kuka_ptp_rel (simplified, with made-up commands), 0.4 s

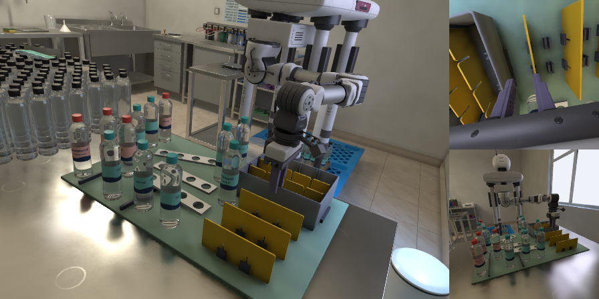R joints -93 92 87 95 -93 -93 77, 620 381 129, 0 -1 -100, 98 19 0, 28. Torso joints 615. Base. Camera 1187 700 513, -67 -60 -43, -70 71 11

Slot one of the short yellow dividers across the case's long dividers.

PTP_REL {A1 2.37, A2 0.45, A3 1.29, A4 -3.02, A5 -0.10, A6 1.18, A7 0.74}
SET_torso({t1 -1.5})
